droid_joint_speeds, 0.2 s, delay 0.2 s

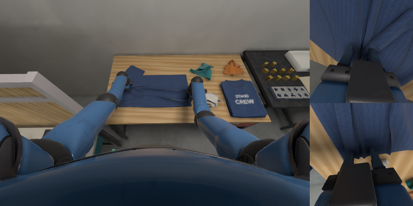R joints 7 28 51 0 -79 -98, 581 -280 820, 0 0 -100, 100 2 0, 51. L joints 1 41 27 0 -52 -90, 687 224 827, 28 0 -96, -96 -1 -28, 50. Torso joints 781. Base. Head 0 63. Camera 92 0 1687, 46 0 -89, 0 -100 0

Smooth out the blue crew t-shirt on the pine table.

[-0.01, 0.06, 0.03, 0.00, -0.09, 0.01, 0.46, 0.00, -0.19, 0.46, 0.00, -0.08, 0.00, 0.46, 0.000, 0.000, 0.000, 0.00, 0.00, 0.00]
